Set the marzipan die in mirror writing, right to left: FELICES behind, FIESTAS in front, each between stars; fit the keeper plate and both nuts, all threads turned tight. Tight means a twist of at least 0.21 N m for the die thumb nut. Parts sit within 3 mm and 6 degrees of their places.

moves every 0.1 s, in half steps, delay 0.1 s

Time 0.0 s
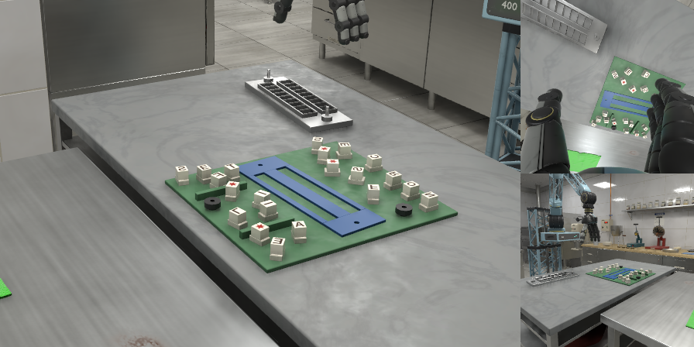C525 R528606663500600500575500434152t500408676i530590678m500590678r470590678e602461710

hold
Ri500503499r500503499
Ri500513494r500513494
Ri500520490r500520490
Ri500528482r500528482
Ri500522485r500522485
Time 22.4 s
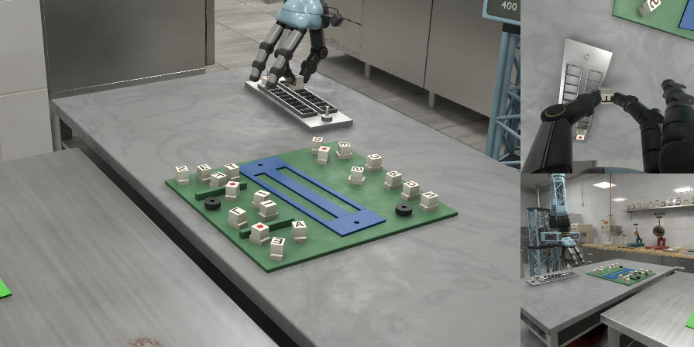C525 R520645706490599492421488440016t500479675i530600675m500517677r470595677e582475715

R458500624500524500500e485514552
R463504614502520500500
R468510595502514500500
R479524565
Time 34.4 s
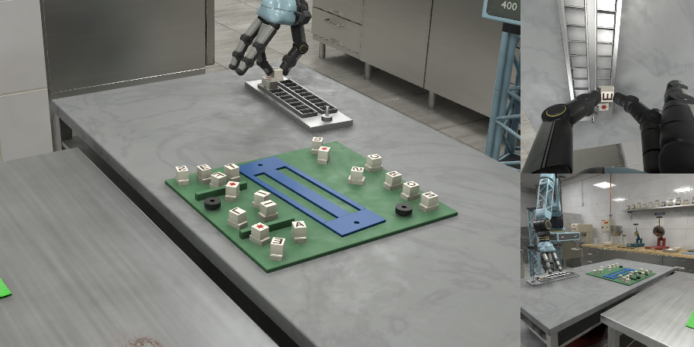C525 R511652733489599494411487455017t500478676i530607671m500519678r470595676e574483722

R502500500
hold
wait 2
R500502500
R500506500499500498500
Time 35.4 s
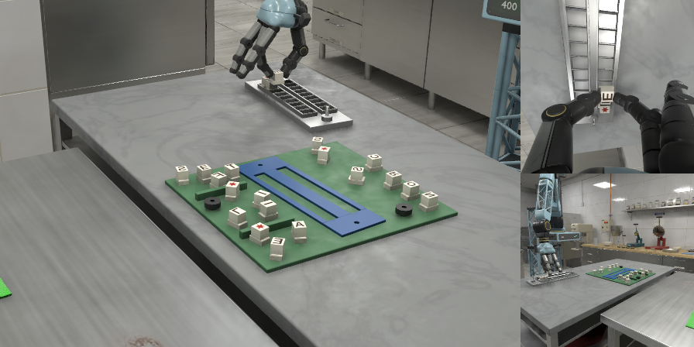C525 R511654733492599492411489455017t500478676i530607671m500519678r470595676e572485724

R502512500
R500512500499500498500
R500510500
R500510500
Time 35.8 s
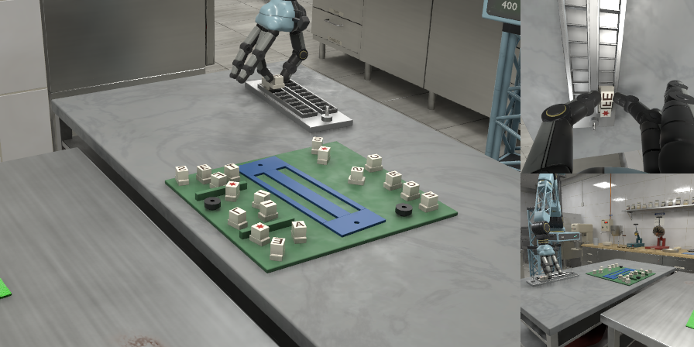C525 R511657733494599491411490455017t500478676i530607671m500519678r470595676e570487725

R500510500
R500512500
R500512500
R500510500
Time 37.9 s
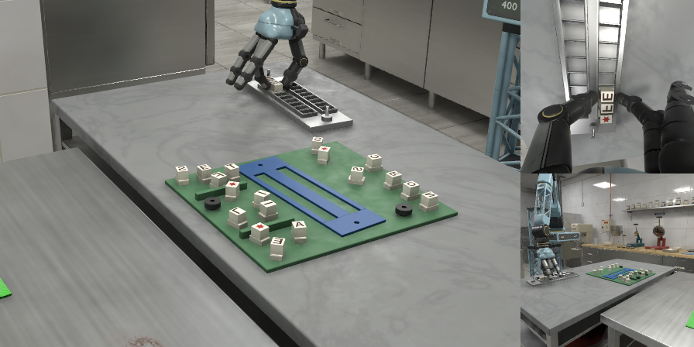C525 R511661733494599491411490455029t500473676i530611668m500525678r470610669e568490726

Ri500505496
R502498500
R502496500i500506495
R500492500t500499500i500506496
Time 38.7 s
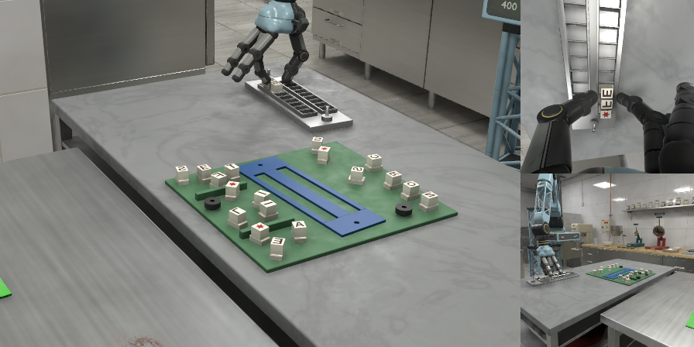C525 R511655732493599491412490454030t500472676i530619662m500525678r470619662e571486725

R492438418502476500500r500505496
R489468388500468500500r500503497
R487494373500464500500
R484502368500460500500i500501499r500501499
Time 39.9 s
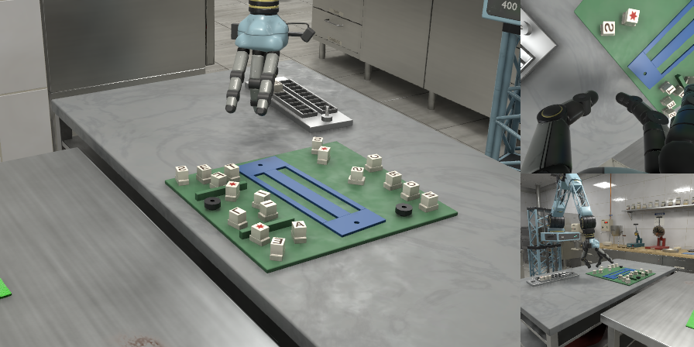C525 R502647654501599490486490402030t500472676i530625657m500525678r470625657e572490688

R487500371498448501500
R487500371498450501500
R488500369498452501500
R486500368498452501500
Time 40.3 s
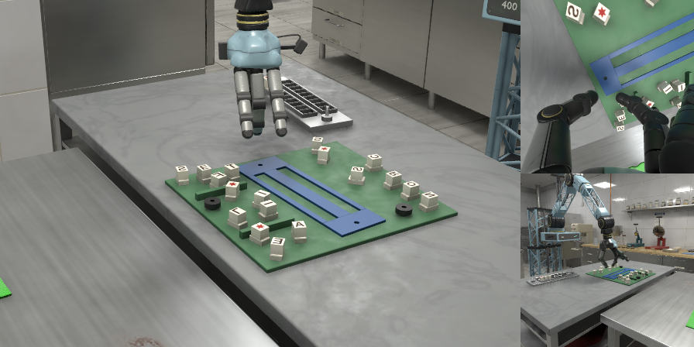C525 R499647626505599490524489404030t500472676i530625657m500525678r470625657e568500678

R485500372498454501500
R487500371497458503500
R488500369497460503500
R487500371498462501500
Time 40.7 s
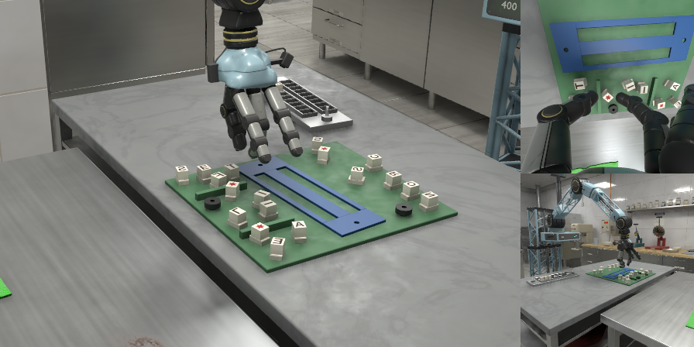C525 R496647598508599491554488417030t500472676i530625657m500525678r470625657e565514665

R488502377498468501500
R489508390498474501500
R491518415498482501500
R494534449
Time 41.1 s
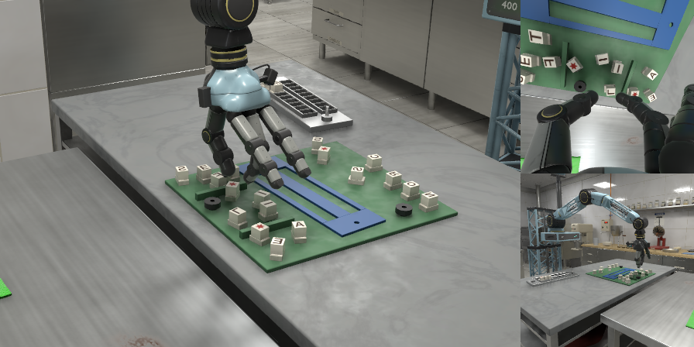C525 R493648575510599492570488430030t500472676i530625657m500525678r470625657e564532652

R498536477
R498524491
R499512498
hold
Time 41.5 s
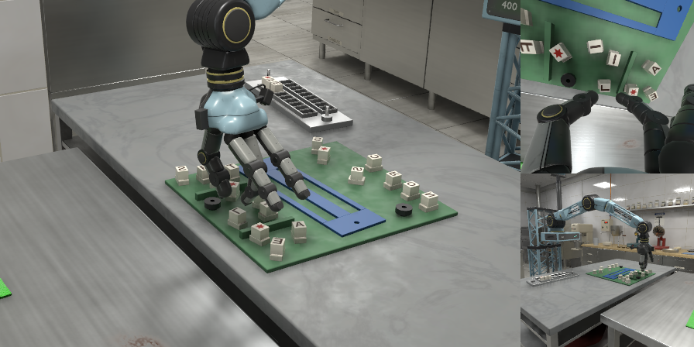C525 R492654571509599492570488430030t500472676i530625657m500525678r470625657e563539649

hold
hold
R503510503
R505522505500498500500
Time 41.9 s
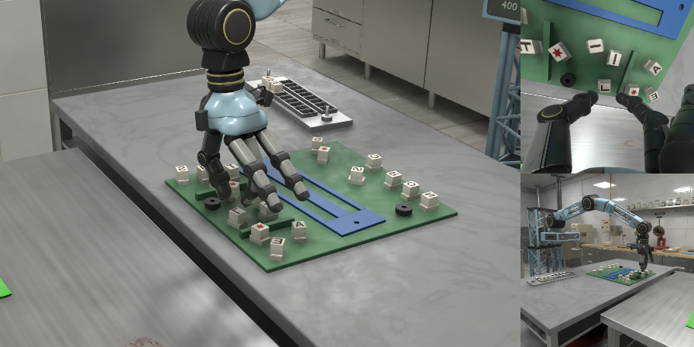C525 R493655572509599491570488430030t500472676i530625657m500525678r470625657e563539650

R505534505
R501538502500498500500
R500530502
R500516500
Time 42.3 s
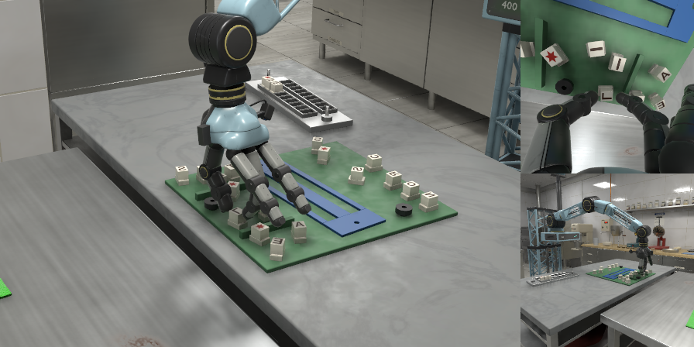C525 R493662572509599492571488431030t500472676i530625657m500525678r470625657e562543649

hold
hold
hold
Rt500503500m500496500
Rt500505500m500495500
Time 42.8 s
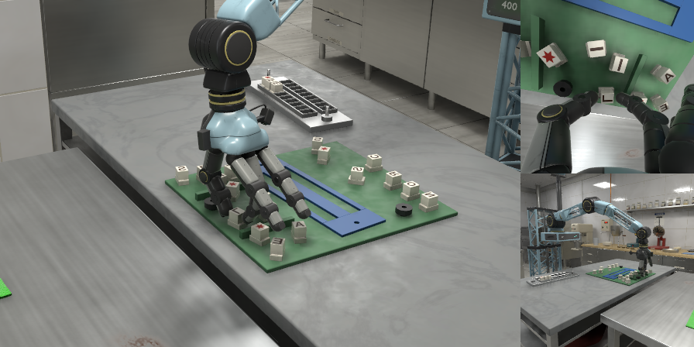C525 R493663572509599492571488431029t500472676i530625657m500525678r470625657e562543649

Rm500495500
Rt500505500m500495500
Rt500501500m500498500
Rt500507498i500497503m500488496r500497503
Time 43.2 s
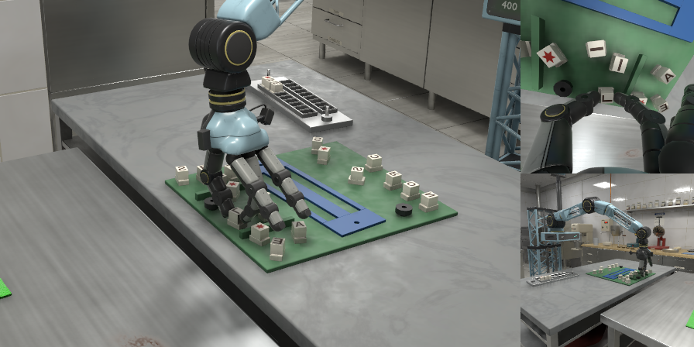C525 R493663572509599492571488431020t500477676i530625657m500520679r470625657e562543649

Rt500514494i500493506m500477490r500493506
Rt500519492m500472486r500493506
Rt500517493i500492506m500476489r500492506
Ri500492506r500492506
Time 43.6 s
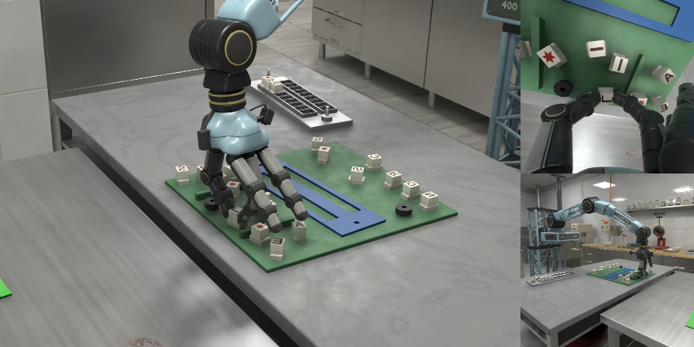C525 R493663572509599492571488431016t500478675i530618663m500517677r470618663e562543649

Ri500492506r500492506
Ri500492505r500492505
R500490500i500492505r500492505
R500472500i500492505r500492505
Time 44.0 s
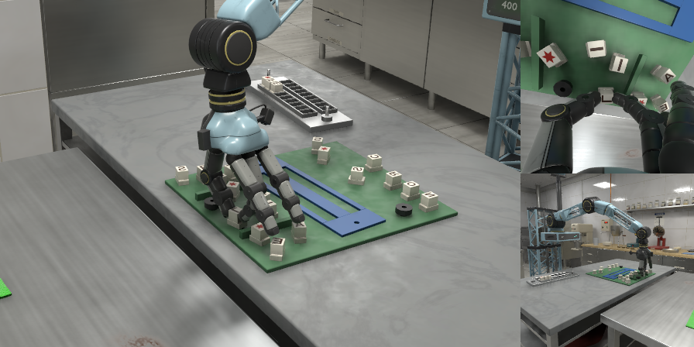C525 R493662572509599492571488431016t500478675i530608670m500517677r470608669e562542649

R501444511500504500500i500492505r500492505
R503412528500512500500i500492504r500492505e515414520
R508414558500522500500
R511450594500530500500
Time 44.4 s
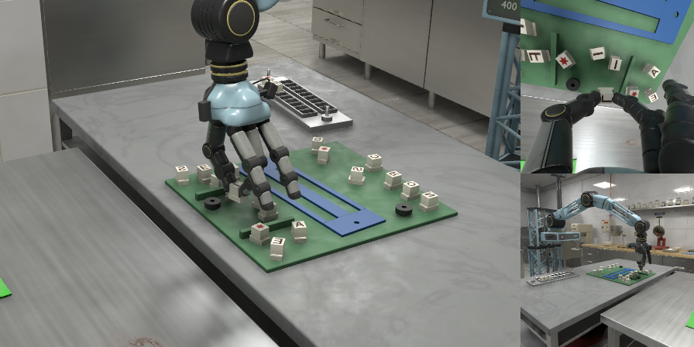C525 R494647578508599491565488425016t500478675i530598675m500517677r470599675e565526654

R513484619500536498500i500496501r500499500
R514494625500540498500
R517496626502542499500
R519498629502544499500r500498501
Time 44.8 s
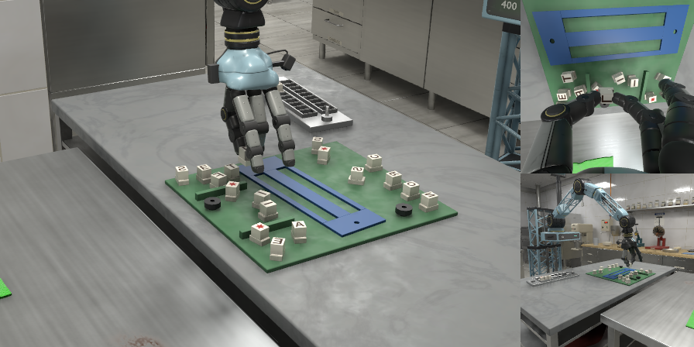C525 R497645604505599489540488409016t500478675i530594676m500517677r470598675e568506668

R517498628500546498500
R515498628500550498500
R515498628502550499500
R517498626502550500500
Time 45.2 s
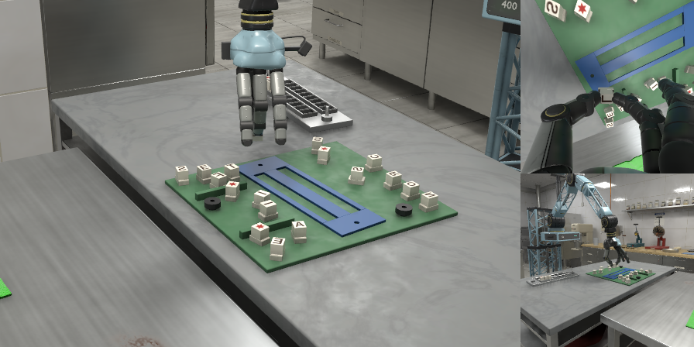C525 R501645632500599488505488401016t500478675i530594676m500517677r470596676e572493680

R517498626500552500500
R516498630500552498500
R515498628502552499500
R516498626502550499500e518472534
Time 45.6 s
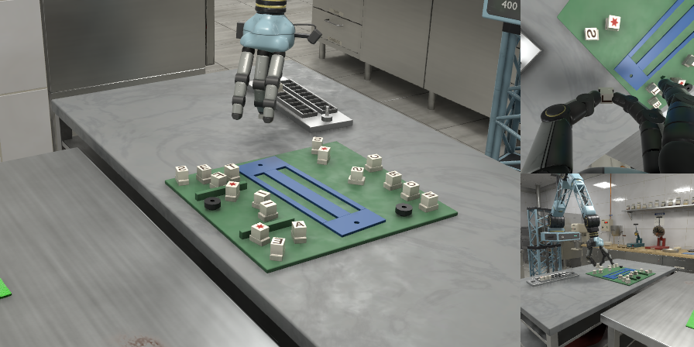C525 R505644660495599488466487407016t500478675i530594676m500517677r470596676e576485690

R517498626500550498500e518474535
R517498628500548500500e512478540
R515498628502546500500e510480544
R516498626502544499500e507484545
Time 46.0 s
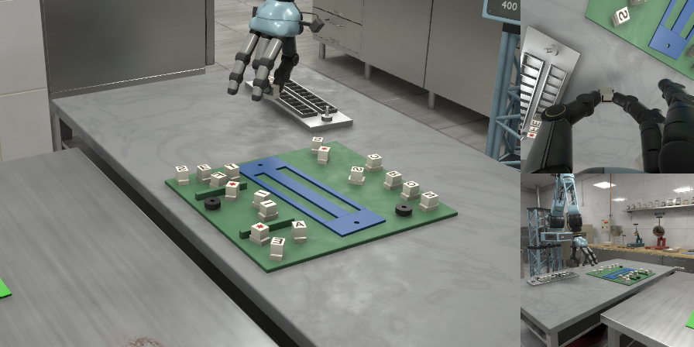C525 R509644687491599491435487425016t500478675i530594676m500517677r470596676e579479700

R517500626500542498500e507488547
R517500628500540498500e506488549
R515500621502534500500
R514504609502528500500
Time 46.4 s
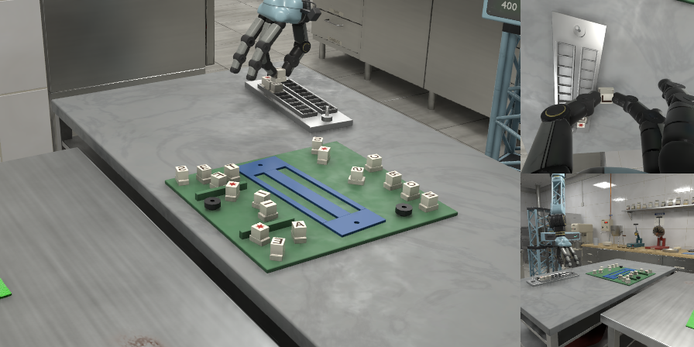C525 R513644714489599493416488447016t500478675i530594676m500517677r470596676e580477711

R511516585500520500500
R507532553
R504536526
R500526508
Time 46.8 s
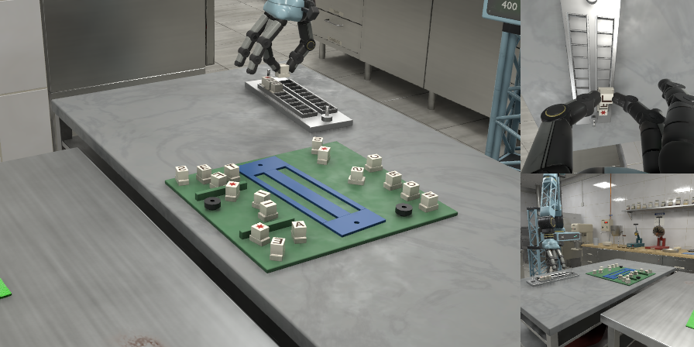C525 R515650727489599494412487455016t500478675i530594676m500517677r470596676e577480720

R500512502
hold
hold
hold
hold
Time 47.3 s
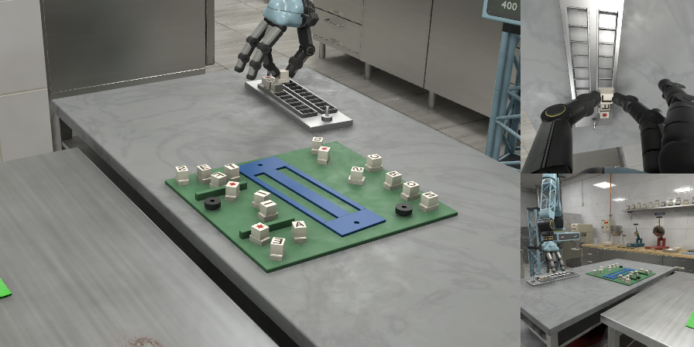C525 R514651728489599494412488455016t500478675i530594676m500517677r470596676e576481720

hold
R500506498500500498500
R499512498499500496500
R497512497500500494500
R496512499500500494500
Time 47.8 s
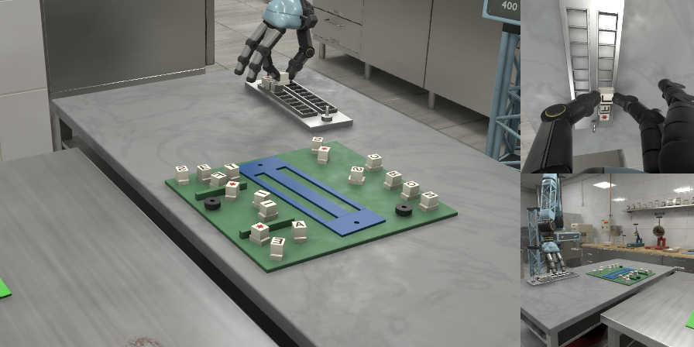C525 R514653727492599494411490455016t500478675i530594676m500517677r470596676e574483719

R499514498
R500518500t500517493m500477490r500499500
R502520500
R500520500
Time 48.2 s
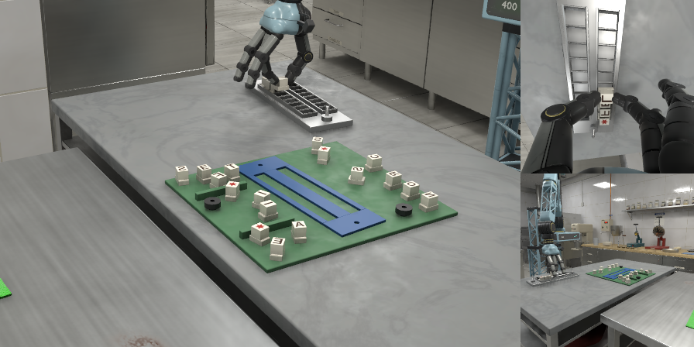C525 R514657727493600494411491455016t500478675i530594676m500517677r470595676e571485719

R500516500
R500512500
R500510500
R500510500
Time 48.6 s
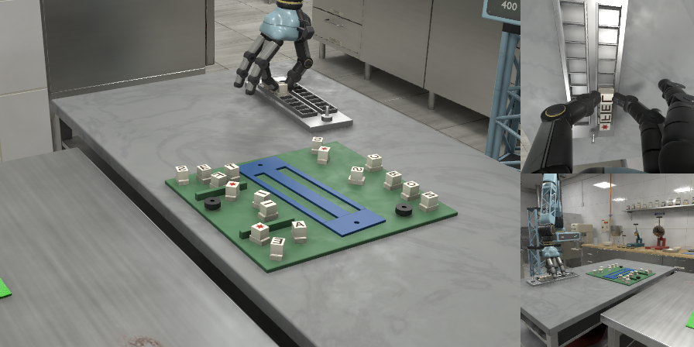C525 R514660727493600494411491455016t500478675i530594676m500517677r470595676e570488720

R500508500
R500506500
hold
R500502500
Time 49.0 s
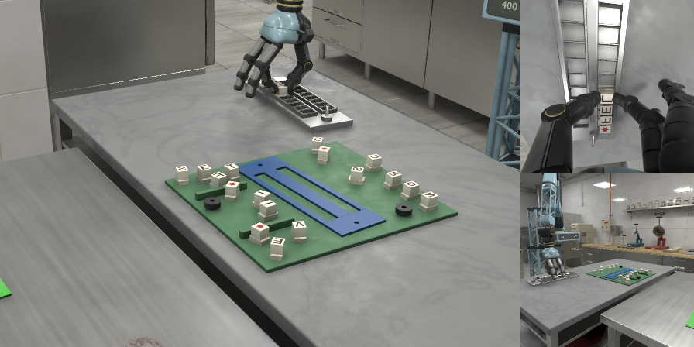C525 R514661727493600494411491455016t500478675i530594676m500517677r470595676e569488720

hold
hold
R500500500
hold
hold
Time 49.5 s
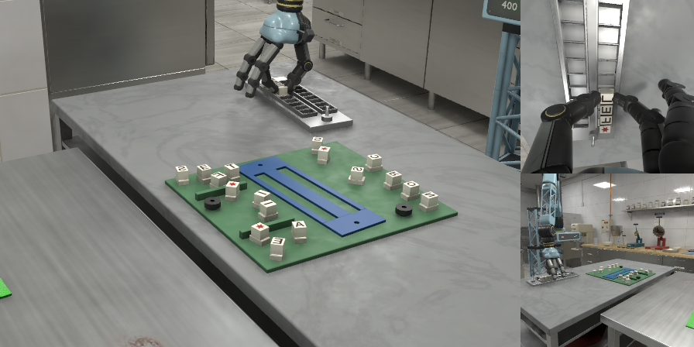C525 R514661727493600494411491455016t500478675i530594676m500517677r470595676e569488720

hold
Rt500511496m500485495
R500502500t500502499m500497499
Rt500499500m500501500
hold
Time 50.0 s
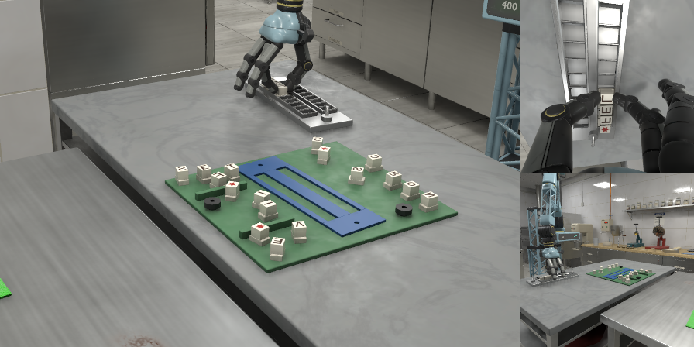C525 R514661727493600494411491455018t500478675i530594676m500518678r470595676e569488720

Rt500499500
Rt500499500m500500499
Rt500496500i500502499m500504500r500502499
Rt500495500m500504500
hold
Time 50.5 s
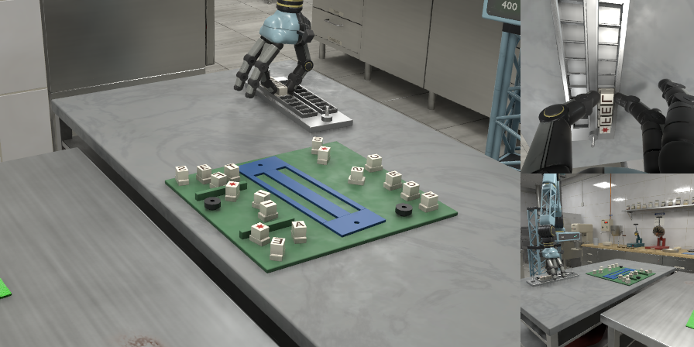C525 R514661727493600494411491455025t500474675i530595675m500522677r470596676e569489720

Rm500501500
Rt500499500
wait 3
R502498500t500501500
R500494500
R500486500i500506498m500501500r500505497
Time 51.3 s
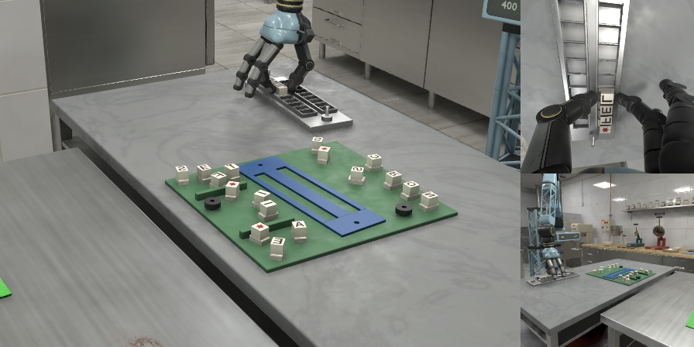C525 R514661727493600494411491455027t500473675i530596675m500523677r470596676e569488720

R500478500i500517491r500515491
R501462488t500500501i500520488m500502501r500520488
R500436461500498500500t500499501i500518488r500519488
R498430427i500513490r500514490
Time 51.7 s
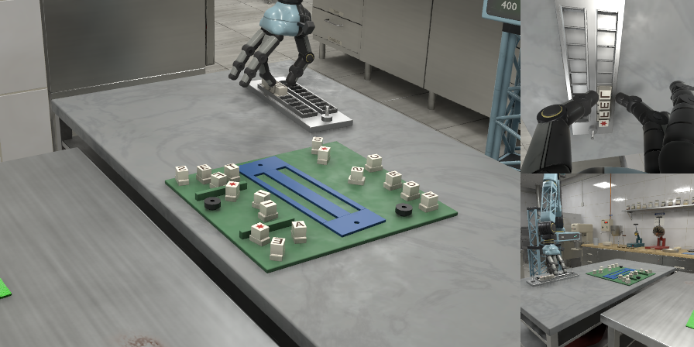C525 R514652724493600494411491455029t500473676i530615665m500525678r470615665e574482717

R496458396500498500500i500509493r500509493
R494490377500496500500
R494502370502496500500r500503497
R496500369502496500500i500501499
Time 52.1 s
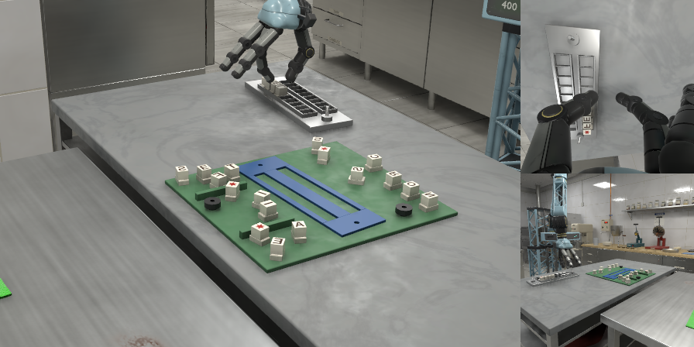C525 R512647699492600494412491453030t500472676i530624657m500525678r470623658e579480700

R499500368r500501499
R496500369500496502500
R494500370
R494500370500496502500
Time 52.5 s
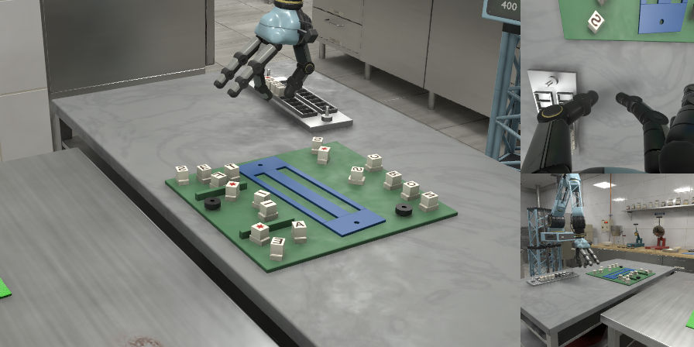C525 R511647671492600494414490451030t500472676i530624657m500525678r470625657e582482682

R496500369500496502500
R496500371500496502500e520522421
R496500371500496502500e520526422
R496500369500494502500e521530427
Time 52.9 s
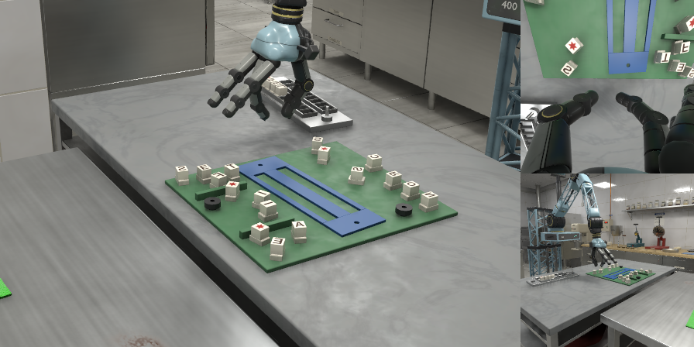C525 R509647643491599494415490448030t500472676i530624657m500525678r470625657e586488664

R496500371e520534431
R496500371498496501500e519536433
R496500371498496501500
R494500370500496502500
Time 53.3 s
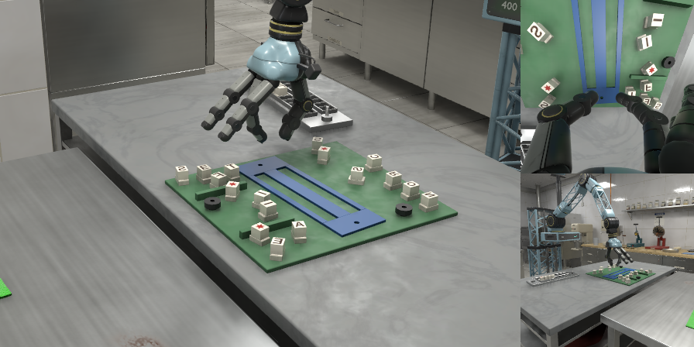C525 R508647615491599494417489445030t500472676i530624657m500525678r470625657e590496649

R496500371
R497502375500498502500
R496506387500496502500
R496514408
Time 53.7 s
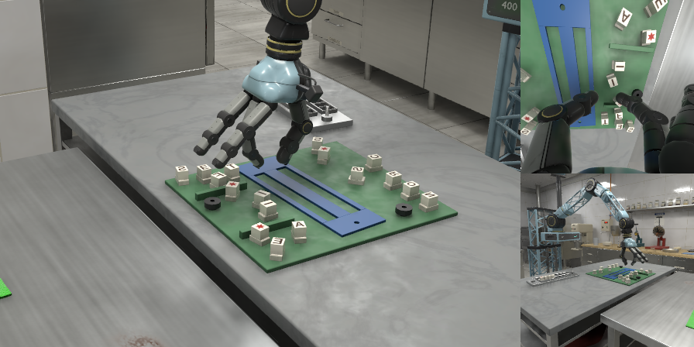C525 R507647588491599494418489444030t500472676i530624657m500525678r470625657e593507636

R496530441
R499536471
R498528491
R498514500
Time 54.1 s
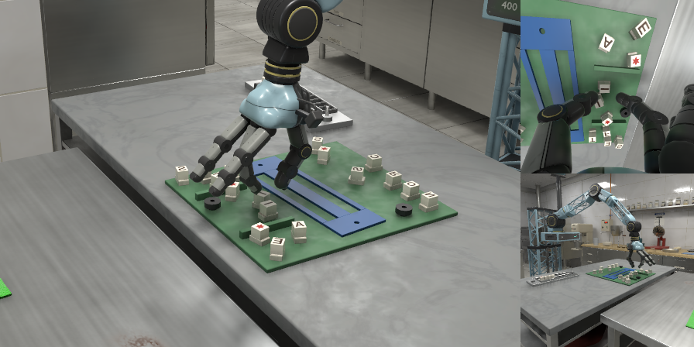C525 R506654579491599494419489443030t500472676i530624657m500525678r470625657e592515631

hold
hold
hold
R501510502498500500500
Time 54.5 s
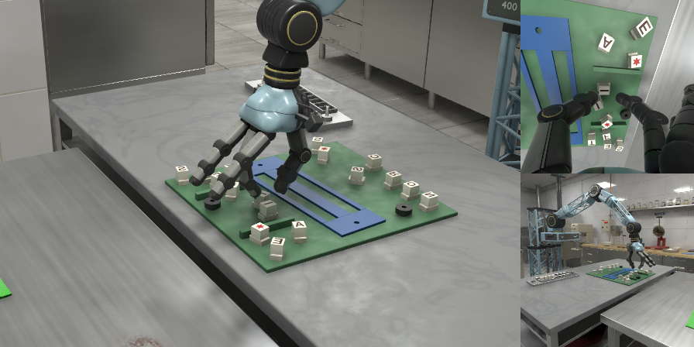C525 R506654579490599494419489443030t500472676i530624657m500525678r470625657e591515631

R503522505
R503534505498500501500
R502536500
R502528500
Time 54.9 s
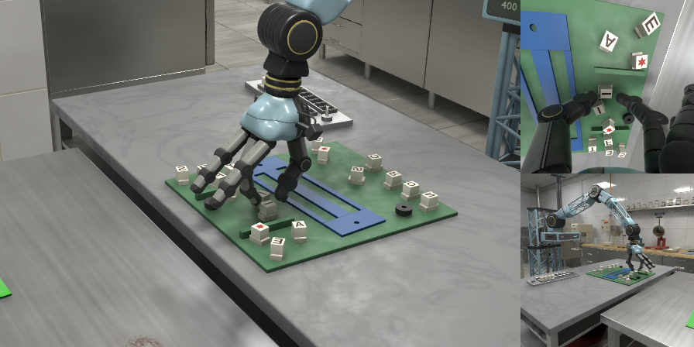C525 R506660580490599492419487443030t500472676i530624657m500525678r470625657e590518631

R500516500
hold
R500500500
hold
hold
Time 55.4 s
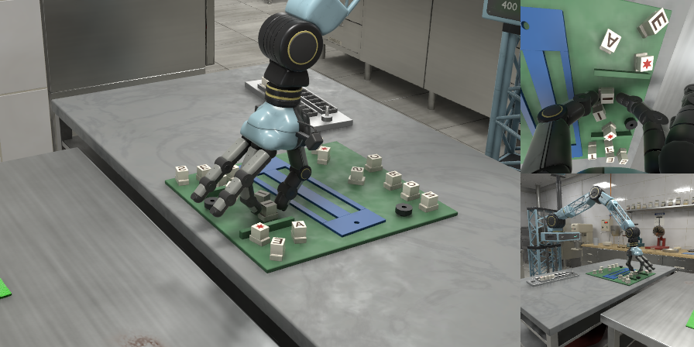C525 R506663580490599492419487443030t500472676i530624657m500525678r470625657e589519631

Rt500503500m500496500
Rt500505500m500494500
hold
Rt500505500m500496500
Rt500503499i500499501m500494498r500499501
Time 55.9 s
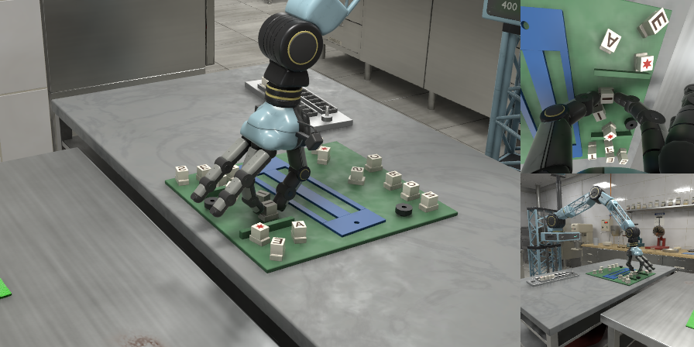C525 R506663580490599492419487443020t500477676i530624657m500520679r470625657e589519631

Rt500509497i500495505m500485494r500494505
Rt500514495i500493506m500477490r500493506
Ri500493506m500479492r500492506
Ri500492506m500481492r500492506
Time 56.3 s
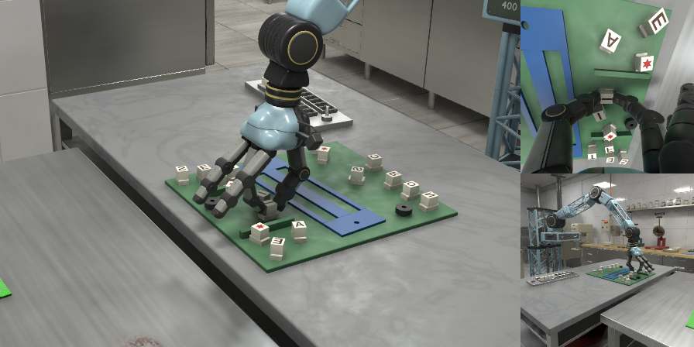C525 R506663580490599492419487443016t500478676i530619662m500517677r470618662e589519631

Rt500512495i500492506m500482493r500492506
Rt500511496i500492506m500483494r500492505
Ri500492505m500484494r500492505
R500490500t500510496i500492505m500485494r500492505
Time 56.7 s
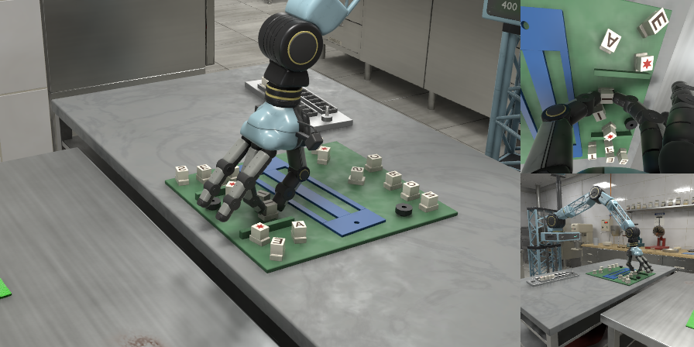C525 R506663580490599492419487443017t500478676i530610669m500518678r470608669e589519631

R500472500i500494504r500492505
R501444511t500509497i500493504m500486495r500492505
R503414528500502500500i500495502r500492504
R504416559i500498501
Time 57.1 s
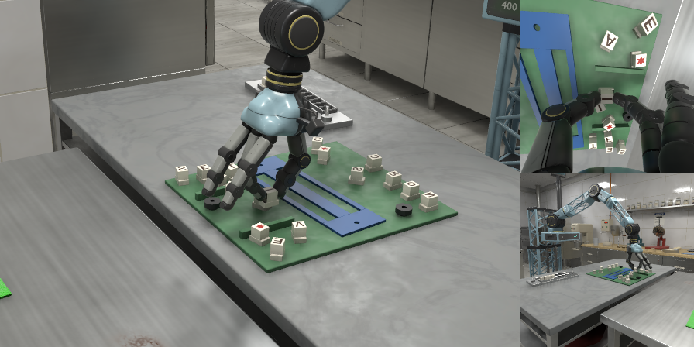C525 R507651583489599492418487444017t500478676i530601674m500518678r470599674e592510634

R506450597500502498500i500498501
R506486621500504498500i500496502r500497501e497442551
R507498628i500497501e493450552
R509500626502504499500i500498501e489454559
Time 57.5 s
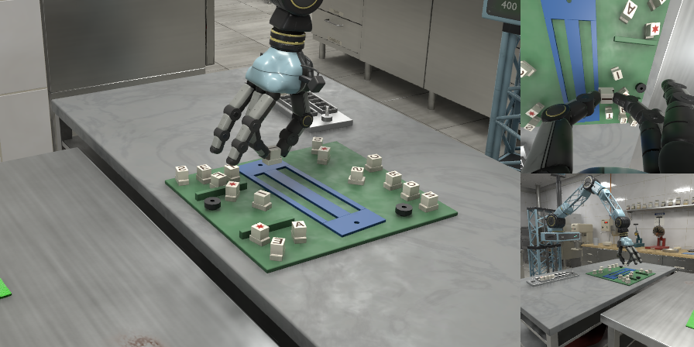C525 R508645606489599492417487446017t500478676i530598675m500518678r470595676e592496646

R509500628502504499500i500498501m500487495e486458563
R507500628500504498500i500497501
R509498628500504498500
R509498628502504500500
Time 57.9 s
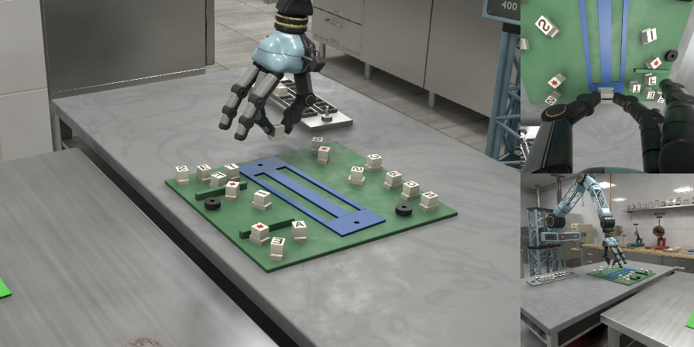C525 R511645634490599492416487448017t500478676i530595676m500518678r470594676e589487660

R507500628502504500500
R507500626500504498500
R509500626500504498500
R507498628500504500500
